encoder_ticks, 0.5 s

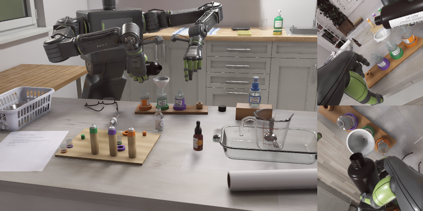R joints 83 29 -73 82 116 -98 98, 423 -31 162, -71 63 -33, 25 -21 -94, 48, tips 16 16 124, 22 79 125, 4 80 126, -13 76 122, -28 72 109. L joints 105 55 -111 114 76 -31 22, 500 130 114, 15 -15 -98, -69 70 -21, 54, tips 15 0 125, 15 -94 126, 6 -43 74, -10 -40 66, -21 -39 60. Torso joints 422. Base. Camera 1732 -747 512, -81 48 -32, 52 86 -3
2989,2378,1212,2983,3366,939,3167,48,16,16,124,22,79,125,4,80,126,-13,76,122,-28,72,109,3239,2678,782,3345,2917,1695,2302,54,15,0,125,15,-94,126,6,-43,74,-10,-40,66,-21,-39,60,422,0,0,2048

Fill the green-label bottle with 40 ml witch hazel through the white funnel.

2987,2378,1213,2980,3369,939,3165,34,21,68,103,21,49,117,5,61,121,-12,70,121,-28,72,109,3239,2677,782,3345,2917,1695,2303,54,15,0,125,15,-94,125,6,-43,74,-10,-40,66,-21,-39,60,422,0,0,2048
